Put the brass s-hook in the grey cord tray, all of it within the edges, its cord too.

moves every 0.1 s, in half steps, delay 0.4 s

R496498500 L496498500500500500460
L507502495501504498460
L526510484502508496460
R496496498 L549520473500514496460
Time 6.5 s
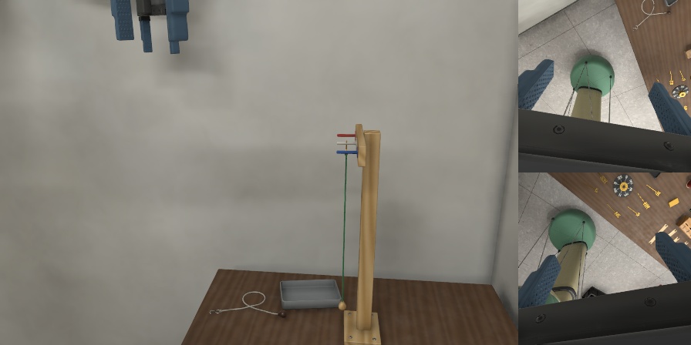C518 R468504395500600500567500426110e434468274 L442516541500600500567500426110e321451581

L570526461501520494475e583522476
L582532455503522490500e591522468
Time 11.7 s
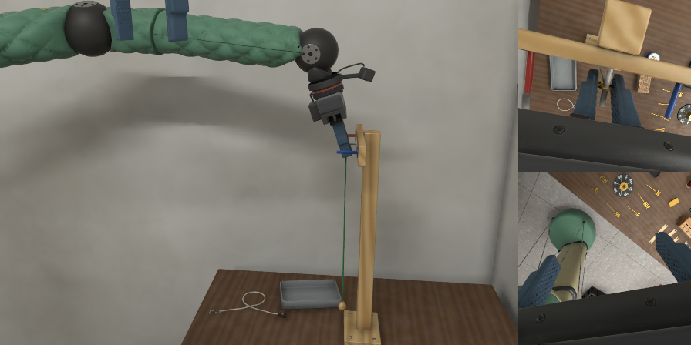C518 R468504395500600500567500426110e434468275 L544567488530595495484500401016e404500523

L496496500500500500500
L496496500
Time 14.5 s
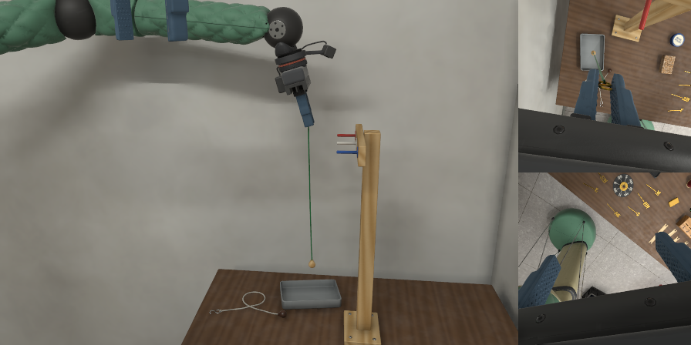C518 R468504395500600500567500426110e434468274 L527556516527596495484500401015e388491548

L504502506
hold
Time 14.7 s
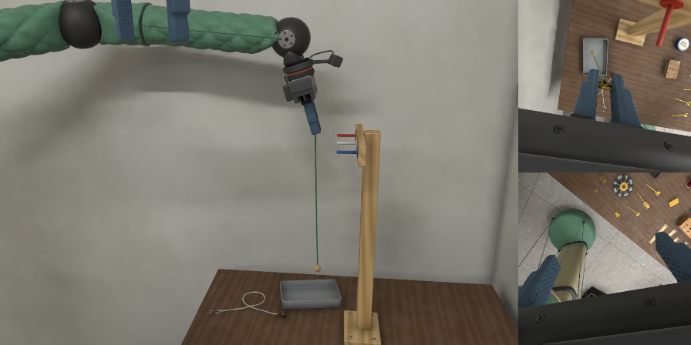C518 R468504395500600500567500426110e434468274 L533563520526596495484500401015e391496545

hold
hold
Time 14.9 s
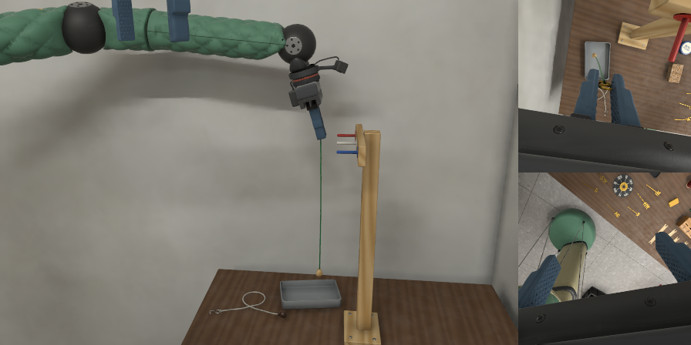C518 R468504395500600500567500426110e434468274 L536566522527596495484500401015e394499542

hold
hold
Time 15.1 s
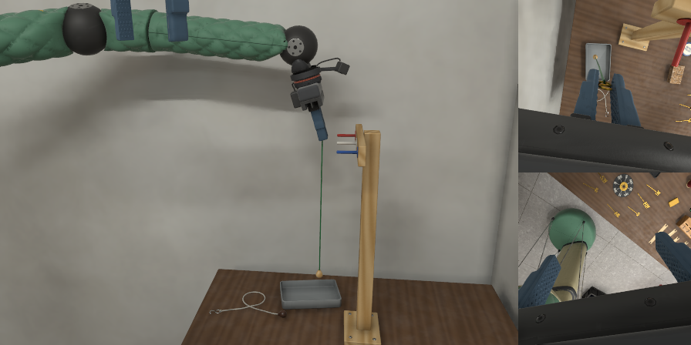C518 R468504395500600500567500426110e434468274 L536566522527596496484500401015e394500541

hold
L495494502
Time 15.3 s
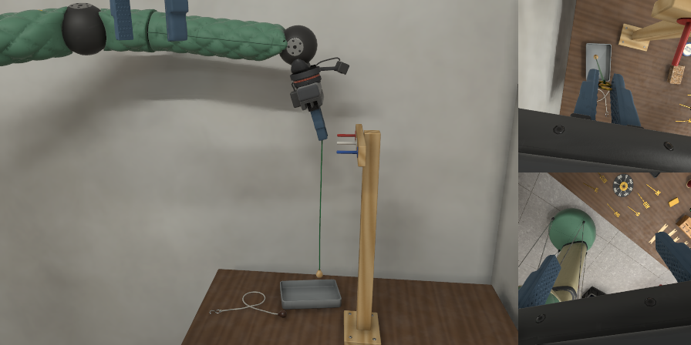C518 R468504395500600500567500426110e434468274 L536566522527596496484500401015e394500541

hold
hold
